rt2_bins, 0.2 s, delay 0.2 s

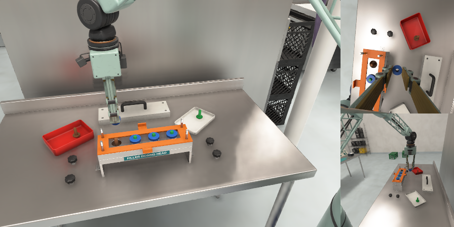R 695 -520 997, -1 2 -100, -1 -100 -2, 36. Base. Camera 674 234 1505, -19 -80 -57, -97 23 1

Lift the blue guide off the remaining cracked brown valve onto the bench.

0 127 120 101 128 128 128 254 128 128 128
